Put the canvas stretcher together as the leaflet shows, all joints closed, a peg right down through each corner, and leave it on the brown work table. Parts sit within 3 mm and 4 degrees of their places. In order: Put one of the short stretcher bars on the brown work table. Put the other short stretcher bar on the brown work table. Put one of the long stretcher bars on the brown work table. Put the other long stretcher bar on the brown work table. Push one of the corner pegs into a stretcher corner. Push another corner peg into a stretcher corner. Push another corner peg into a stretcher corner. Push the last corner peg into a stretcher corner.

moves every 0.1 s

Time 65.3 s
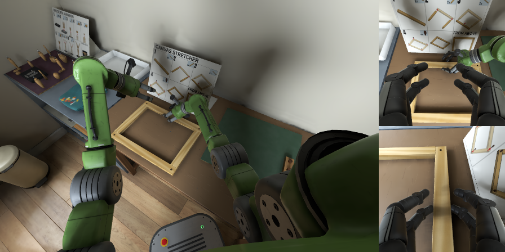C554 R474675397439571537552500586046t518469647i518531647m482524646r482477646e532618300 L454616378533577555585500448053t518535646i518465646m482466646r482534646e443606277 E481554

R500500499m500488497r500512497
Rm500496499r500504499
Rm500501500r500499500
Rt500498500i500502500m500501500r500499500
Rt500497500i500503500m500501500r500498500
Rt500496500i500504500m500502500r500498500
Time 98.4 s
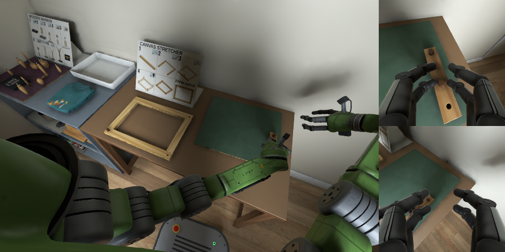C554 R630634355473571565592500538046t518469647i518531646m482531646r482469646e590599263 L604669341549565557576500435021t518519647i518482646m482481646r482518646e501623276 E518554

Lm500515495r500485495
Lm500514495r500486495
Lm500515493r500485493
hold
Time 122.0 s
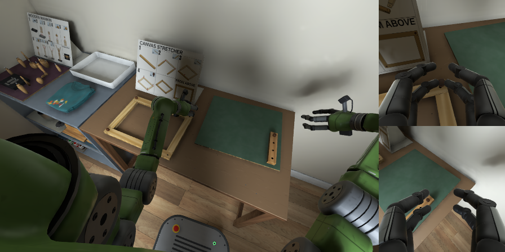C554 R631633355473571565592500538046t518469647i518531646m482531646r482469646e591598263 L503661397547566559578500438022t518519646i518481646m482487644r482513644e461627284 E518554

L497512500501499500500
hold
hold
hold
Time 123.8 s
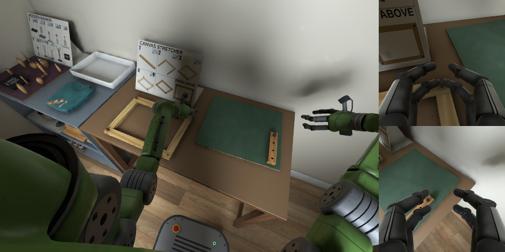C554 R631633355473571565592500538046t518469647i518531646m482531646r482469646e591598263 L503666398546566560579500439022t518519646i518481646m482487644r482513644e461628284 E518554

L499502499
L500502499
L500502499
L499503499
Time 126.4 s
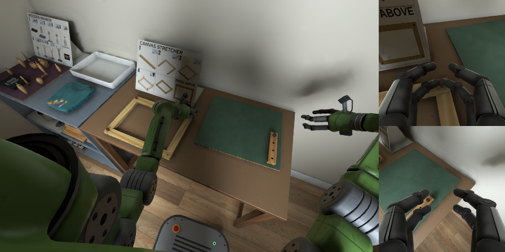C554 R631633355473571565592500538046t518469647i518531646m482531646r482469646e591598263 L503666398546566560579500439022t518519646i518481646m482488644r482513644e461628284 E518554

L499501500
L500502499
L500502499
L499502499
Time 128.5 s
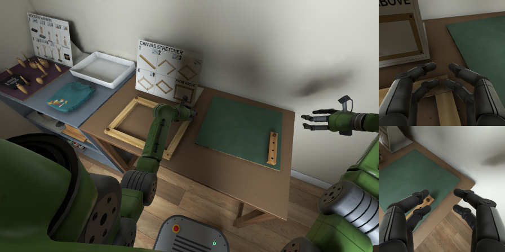C554 R631633355473571565592500538046t518469647i518531646m482531646r482469646e591598263 L503670397546566560579500439022t518519646i518481646m482488644r482513644e461629284 E518554

R493506501501498500500t500509500i500492500m500492500r500508500 Lm500504499r500496499
R487514503501496501500t500506500i500495500m500495500r500505500 Lm500499500r500501500
R479524506502493501500t500508497i500488497m500488497r500512497 Lt500502500i500498500m500499500r500501500
R473531508502491501500t500502500i500498500m500499500r500501500 L499498500t500503500i500497500m500498500r500501500
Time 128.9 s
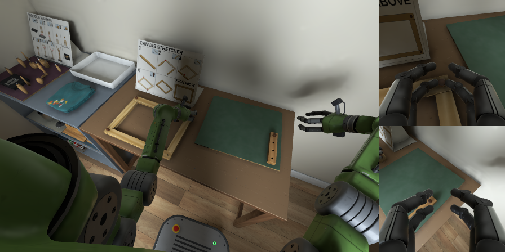C554 R626638357469570565590500543030t518477646i518523646m482524646r482476646e590601263 L503670397546566560579500439022t518520646i518481646m482486644r482515645e461629284 E518554

R469536509503490501500t500504501i500496501m500497501r500503501 L499489500t500503500i500496500m500498500r500502500
R469538509503490501500m500498502r500501502 L499477499t500504500i500495500m500494500r500506500
R470536508503491501500t500501500i500498500m500498500r500502500 L500468498500501500500m500493501r500507501
R475532507502492501500t500513495i500481493m500481493r500519493 L502463498500503500500m500493502r500507502
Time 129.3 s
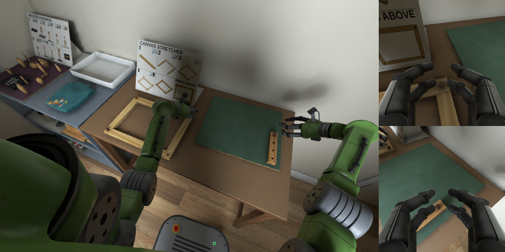C554 R614654361459567562583500555023t518481647i518520647m482520647r482479647e587607265 L503663397546565560579500438032t518524647i518476646m482481645r482519645e461627283 E518554

R484526504502495501500t500501500i500499500m500499500r500502500 L504456498500506500500m500495502
R492520501t500498501 L505450498500508500500r500503501
R497512500 L506450497499509500500m500498500
R499504499500500500500r500496501 L506453497499508499500
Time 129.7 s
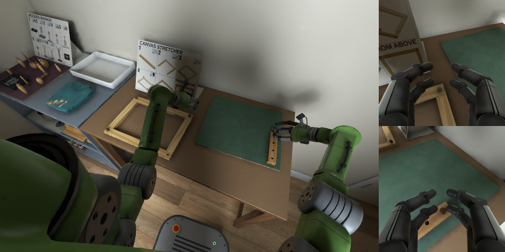C554 R609663362455565561581500559020t518482647i518518646m482518646r482483646e586611266 L505644396552566555573501431034t518525646i518475646m482476646r482524646e462621287 E518554

L505463497499507499500m500499500r500501500
L503474498500505500500
R499499499 L501486498
L500494499500501500500
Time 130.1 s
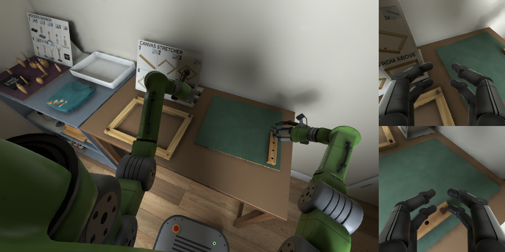C554 R609663362455565561581500559021t518481647i518519647m482519647r482481646e586610266 L507633396555566551568500426034t518525646i518475646m482475646r482525647e462616291 E518554

hold
hold
R500503499
R500506499
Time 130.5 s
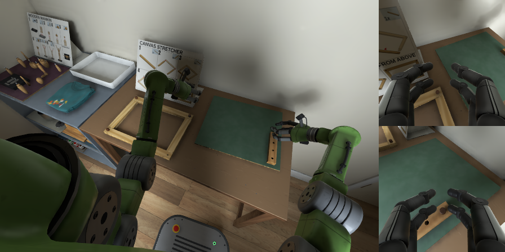C554 R609663362455565561581500559021t518481647i518519647m482519647r482481646e586611266 L507633396556566551567500426034t518525646i518475646m482475646r482525647e462616291 E518554

R500508499
R500507499
R500506499
R499505499
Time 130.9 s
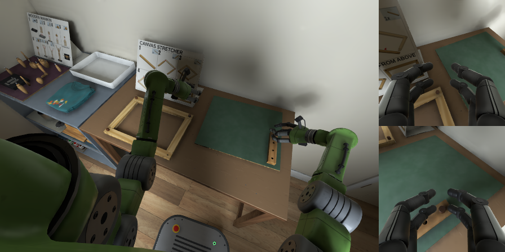C554 R610667362455565561581500559021t518481647i518519647m482519647r482481646e587611267 L507633396556566551567500426034t518525646i518475646m482475646r482525647e462616291 E518554

hold
hold
hold
Rm500486496r500514496
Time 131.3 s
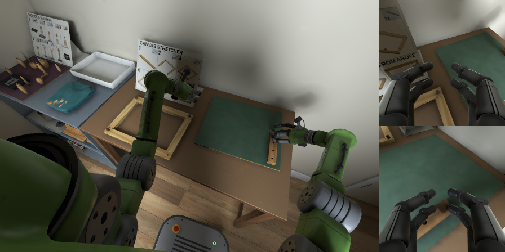C554 R609667362455565561581500559021t518481647i518519647m482519647r482481646e587612267 L507633396556566551567500426034t518525646i518475646m482475646r482525647e462616291 E518554

Rm500485495r500515495
Rm500485495r500515495
Rm500485493r500515493
hold
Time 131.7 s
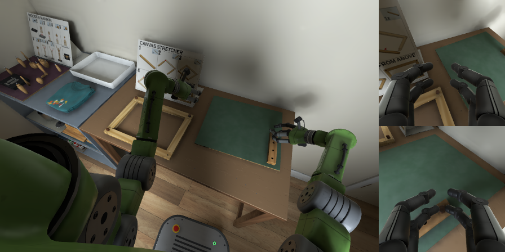C554 R609667362455565561581500559021t518481647i518519647m482513645r482487645e587612267 L507633396556566551567500426034t518525646i518475646m482475646r482525647e462616291 E518554

hold
hold
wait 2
R500495499
R500489499
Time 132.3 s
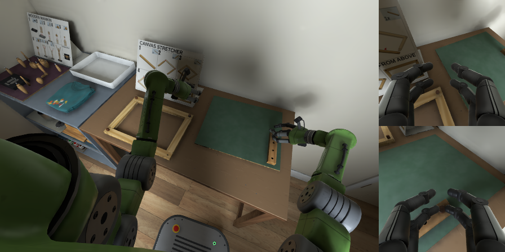C554 R609667362455565561581500559021t518481647i518519647m482513645r482487645e587612267 L507633396556566551567500426034t518525646i518475646m482475646r482525647e462616291 E518554

R499480499
R496476499
R485477497500499500500
R471483494499498500500
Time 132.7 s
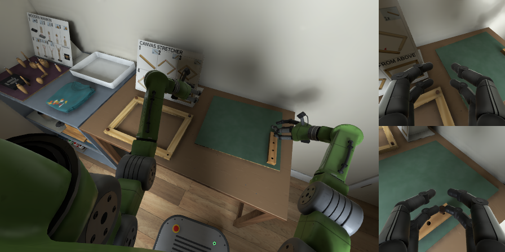C554 R607659362455565561581500559021t518481647i518519647m482513645r482487645e585610265 L507633396556566551567500426034t518525646i518475646m482475646r482525647e462616291 E518554

R457490491499496500500
R449496489500496500500
R445499489500496500500
R445500489500495501500
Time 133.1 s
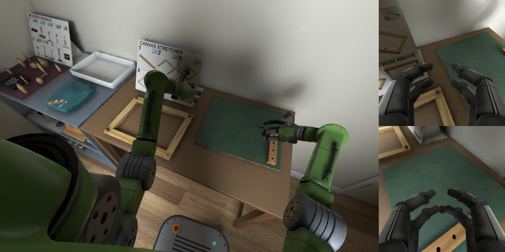C554 R588656358453566559578500563022t518481647i518519647m482513645r482487645e573613258 L507633396556566551567500426034t518525646i518475646m482475646r482525647e462616291 E518554

R445500489500495501500
R445500488500496501500
R445500488500496501500
R445500488501495501500
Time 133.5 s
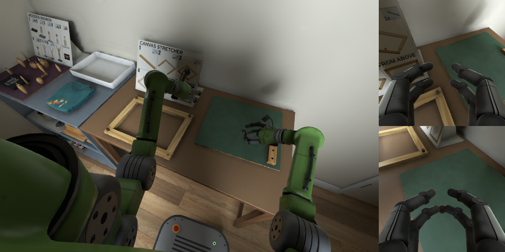C554 R566656354450566556575500567022t518481647i518519647m482513645r482487645e563615249 L507633396556566551567500426034t518525646i518475646m482475646r482525647e462616291 E518554

R445500489501495501500
R446500489500496500500
R446499489500496500500
R445499488500495501500
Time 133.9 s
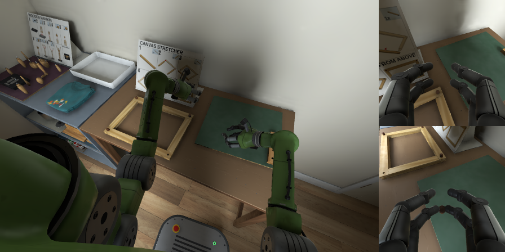C554 R544656350447566553571499571022t518481647i518519647m482513645r482487645e556616242 L507633396556566551567500426034t518525646i518475646m482475646r482525647e462616291 E518554

R445500488500495501500
R446500489500496501500
R446499489500496501500
R446499488500496501500
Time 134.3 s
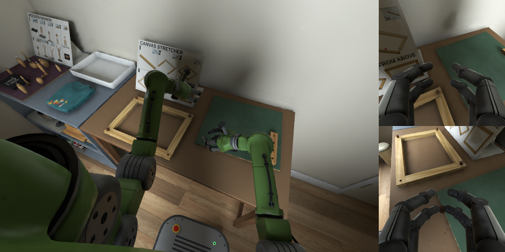C554 R521657345444566550566500575022t518481647i518519647m482513645r482487645e552617237 L507633396556566551567500426034t518525646i518475646m482475646r482525647e462616291 E518554

R446499488500496501500
R446500488500496500500
R446500488501496500500
R446499488501495501500
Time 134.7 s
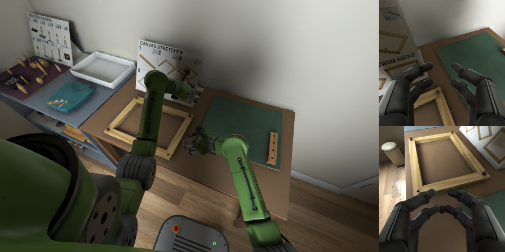C554 R499657341442566547563500578022t518481647i518519647m482513645r482487645e550617235 L507633396556566551567500426034t518525646i518475646m482475646r482525647e462616291 E518554

R447499489500495501500
R449501489500496500500
R458506491500497500500
R469513493
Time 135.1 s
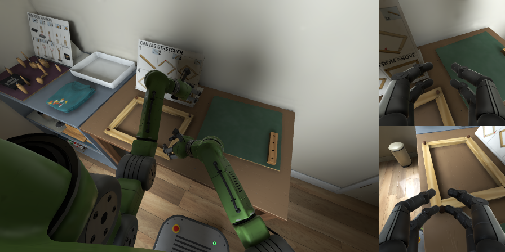C554 R478658337439566544558500581022t518481647i518519647m482513645r482487645e547617238 L507633396556566551568500426034t518525646i518475646m482475646r482525647e462616291 E518554

R483518496500498501500
R493519497
R500512499
hold
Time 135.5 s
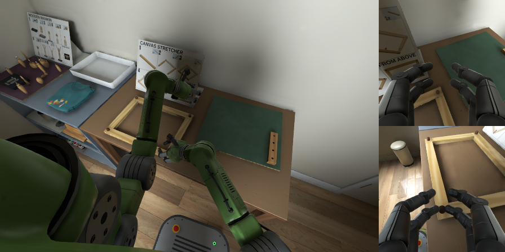C554 R474665336438566542557500582022t518481647i518519647m482513645r482487645e546619239 L507633396556566551567500426034t518525646i518475646m482475646r482525647e462616291 E518554

hold
hold
R500499499
hold
hold
R501499499
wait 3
R500500500
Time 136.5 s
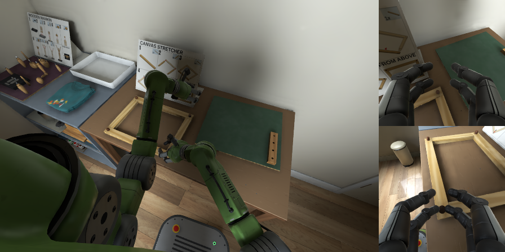C554 R474665336438566543557500582022t518481647i518519647m482513645r482487645e546620239 L507633396556566551567500426034t518525646i518475646m482475646r482525647e462616291 E518554

R499501501
R499501501
R500501500
R500502499
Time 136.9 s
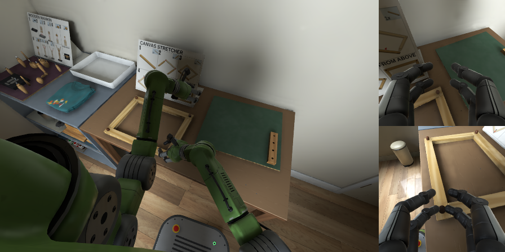C554 R474665337438566542557500582022t518481647i518519647m482513645r482487645e545620240 L507633396556566551567500426034t518525646i518475646m482475646r482525647e462616291 E518554

R500502499
R500502499
R501502499
R501502499
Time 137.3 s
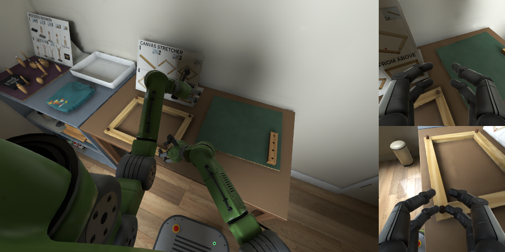C554 R474666337438566542557500582022t518481647i518519647m482513645r482487645e545620240 L507633396556566551567500426034t518525646i518475646m482475646r482525647e462616291 E518554

R501502499
R501502500
R501502500
R501501500
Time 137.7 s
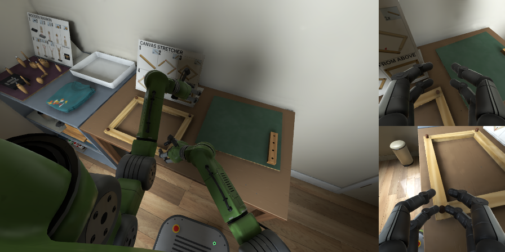C554 R474668337438566542557500582022t518481647i518519647m482513645r482487645e545620240 L507633396556566551567500426034t518525646i518475646m482475646r482525647e462616291 E518554

R500502499
R500502499
hold
hold
hold
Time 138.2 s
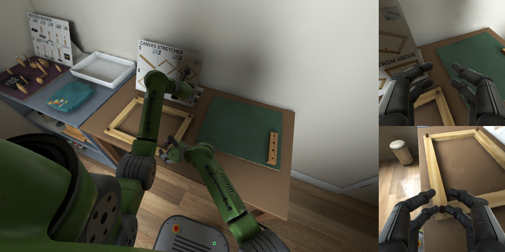C554 R474668337438566542557500582022t518481647i518519647m482513645r482487645e545621240 L507633396556566551567500426034t518525646i518475646m482475646r482525647e462616291 E518554

R501501499
R501503499
R500504499
R500504499
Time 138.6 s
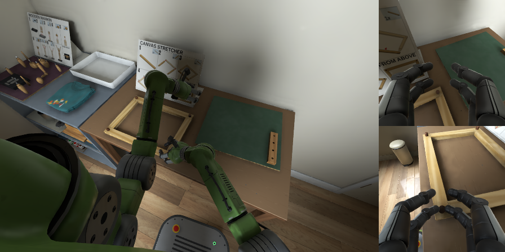C554 R474670337438566542557500582022t518481647i518519647m482513645r482487645e545621241 L507633396556566551567500426034t518525646i518475646m482475646r482525647e462616291 E518554

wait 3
Rm500493497r500508497
Rm500499500r500501500
Rt500499500i500501500m500501500r500499500
Rt500498500i500502500m500501500r500498500
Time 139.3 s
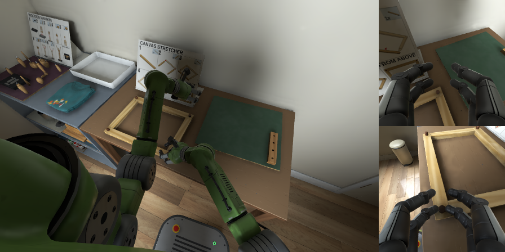C554 R474670337438566542557500582022t518481647i518519647m482514645r482485645e545621241 L507633396556566551567500426034t518525646i518475646m482475646r482525647e462616291 E518554

Rt500497500i500503500m500502500r500498500
Rt500496500i500504500m500502500r500498500
Rt500492500i500508500m500511501r500490501
Rt500488500i500513500m500517501r500484501
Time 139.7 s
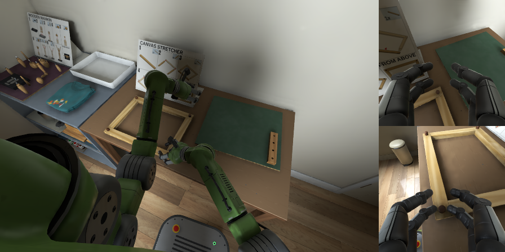C554 R474670337438566542557500582035t518474647i518525647m482521646r482479646e545621240 L507633396556566551567500426034t518525646i518475646m482475646r482525647e462616291 E518554

Rt500488500i500513500m500517501r500483501
Rm500512501
Ri500504500m500506500r500493500
Rm500503500
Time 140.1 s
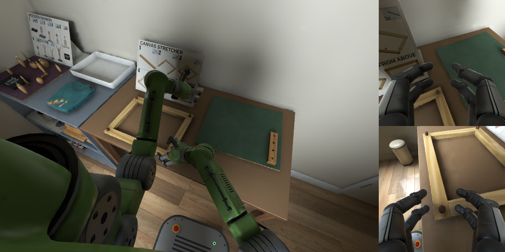C554 R474670337438566542557500582055t518464647i518536647m482535647r482465646e545621240 L507633396556566551567500426034t518525646i518475646m482475646r482525647e462616291 E518554

hold
hold
R500495499
R500486499
R503477499
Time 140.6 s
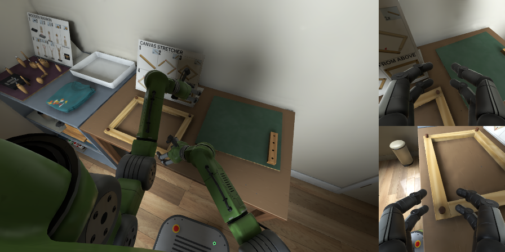C554 R474667337438566543557500582056t518464647i518536647m482536647r482464646e545621240 L507633396556566551567500426034t518525646i518475646m482475646r482525647e462616291 E518554

R507473499500499500500
R516474500500496500500
R528477501500492500500
R538479501500489500500
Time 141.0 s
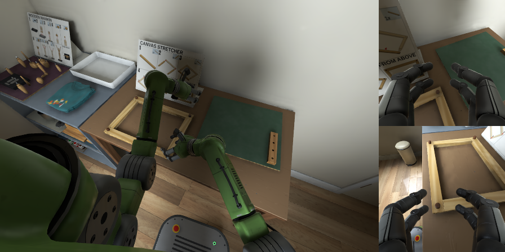C554 R482657337435566538551500586056t518464647i518536647m482536647r482464646e547618240 L507633396556566551567500426034t518525646i518475646m482475646r482525647e462616292 E518554

R543480501500487500500
R543482501500488500500
R539484502500489500500
R531487501500491500500
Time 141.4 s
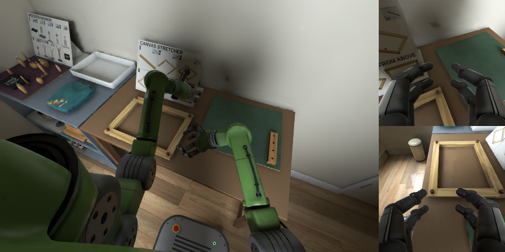C554 R498650337430565528536500593056t518464647i518536647m482536647r482464646e550615243 L507633396556566551567500426034t518525646i518475646m482475646r482525647e462616291 E518554

R523489501500493500500
R514493500500495499500
R507497499
hold
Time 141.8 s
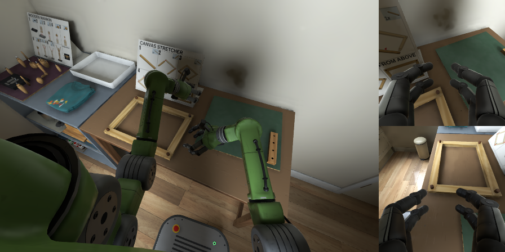C554 R503648337429566523531499595056t518464647i518536647m482536647r482464646e551613246 L507633396556566551567500426034t518525646i518475646m482475646r482525647e462616291 E518554

hold
hold
hold
hold
